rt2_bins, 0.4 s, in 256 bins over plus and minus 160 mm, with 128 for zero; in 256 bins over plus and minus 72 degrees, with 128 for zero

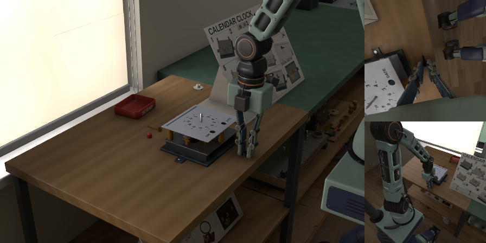R 353 23 22, 0 0 -100, -100 0 0, 13. Base. Camera -146 1007 671, 51 -72 -46, -82 -58 0

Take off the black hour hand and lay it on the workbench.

0 128 128 127 128 128 128 200 128 128 128
